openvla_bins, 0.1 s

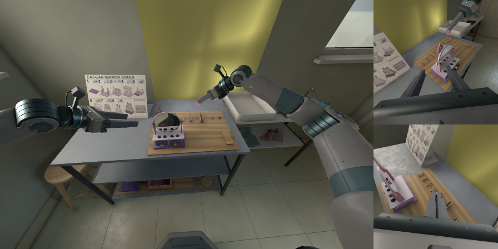R 77 -138 716, -56 24 79, 61 -52 59, 4. L -250 -19 545, 50 1 86, 79 41 -46, 70. Base. Head -3 42. Camera 590, 0 -74 -67

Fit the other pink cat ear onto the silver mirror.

114 128 117 128 115 115 0 128 128 128 128 128 128 139 128 128 128 128 128
